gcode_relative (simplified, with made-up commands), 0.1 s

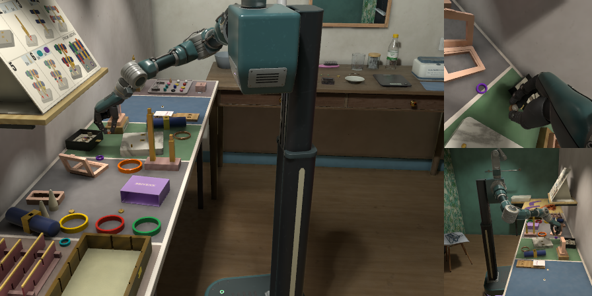R 515 -290 84, 2 -4 -100, 100 2 2, 9, tips 15 33 125, 24 56 126, 7 58 126, -10 41 60, -22 40 55. Base. Camera 301 1243 707, -12 -90 -42, -99 13 0

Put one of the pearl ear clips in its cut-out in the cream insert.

G91 G1 X18.9 Y-9.2 Z-4.2 A0.8 B0.8 C-0.3 S0.0
